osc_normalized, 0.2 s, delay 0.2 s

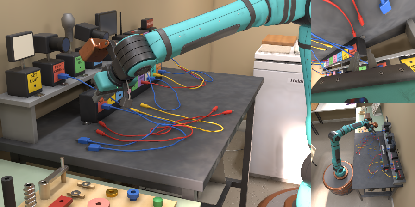R 721 388 107, 63 -39 -67, 53 85 1, 23. Camera 211 1381 463, 31 -89 -32, -94 -33 1

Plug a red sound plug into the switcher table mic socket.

[0.001, -0.032, -0.082, 0.016, 0.012, -0.029, 0.59]
